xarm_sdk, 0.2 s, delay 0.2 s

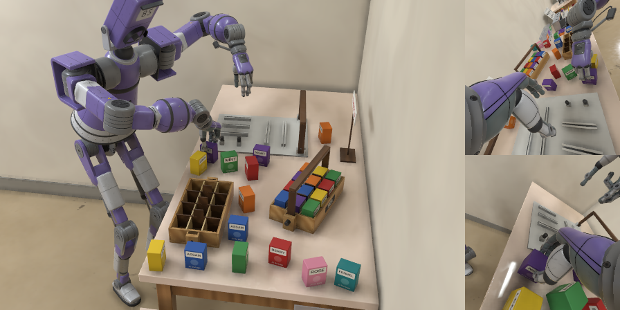R 382 140 68, 0 0 -100, -31 95 0, 35, tips 15 21 124, 23 70 125, 6 71 125, -10 40 62. L 341 358 223, 0 0 -100, -92 39 0, 74, tips 15 -2 125, 24 -91 126, 6 -91 125, -10 -40 66. Base. Camera 1619 -986 1064, -60 60 -53, 71 70 0
right.set_servo_cartesian([382.5, 139.6, 68.0, -179.8, 0.1, -162.1])
right.set_gripper_position(306)
right.move_thumb(15.3, 20.9, 124.0)
right.move_index(23.1, 70.4, 125.1)
right.move_middle(6.3, 70.5, 125.0)
right.move_ring(-10.2, 40.4, 62.4)
left.set_servo_cartesian([341.5, 358.2, 222.5, -179.9, 0.0, -113.2])
left.set_gripper_position(657)
left.move_thumb(15.0, -2.0, 124.6)
left.move_index(23.7, -91.2, 125.6)
left.move_middle(6.1, -91.2, 125.3)
left.move_ring(-9.9, -40.2, 65.8)
base.move(0.0, 0.0, 0.0)

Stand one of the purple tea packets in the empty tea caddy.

right.set_servo_cartesian([393.1, 129.2, 136.7, -179.8, 0.2, -176.2])
right.set_gripper_position(173)
right.move_thumb(16.4, 40.2, 119.9)
right.move_index(22.2, 60.2, 122.9)
right.move_middle(6.2, 61.4, 122.7)
right.move_ring(-10.2, 41.4, 58.4)
left.set_servo_cartesian([341.4, 358.2, 222.6, -179.9, 0.0, -113.2])
left.set_gripper_position(659)
left.move_thumb(15.1, -1.8, 124.3)
left.move_index(23.7, -91.3, 125.6)
left.move_middle(6.1, -91.4, 125.4)
left.move_ring(-9.9, -40.2, 65.1)
